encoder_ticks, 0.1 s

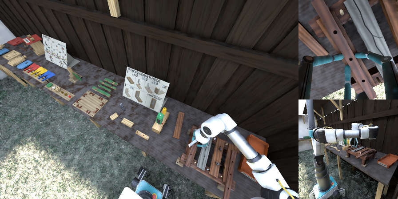R joints 100 44 -82 105 -86 99 31, 502 -122 142, 0 1 -100, -86 -50 0, 32, tips 0 -21 198, 23 14 200, -17 8 198. Torso joints 246. Base. Camera 159 29 988, 49 29 -82, 50 -87 -1
3182,2544,1120,3238,1067,3174,2402,32,0,-21,198,23,14,200,-17,8,198,246,0,0,2048

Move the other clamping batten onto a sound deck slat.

3196,2543,1129,3232,1081,3189,2399,33,0,-23,198,24,14,200,-18,9,198,246,0,0,2048
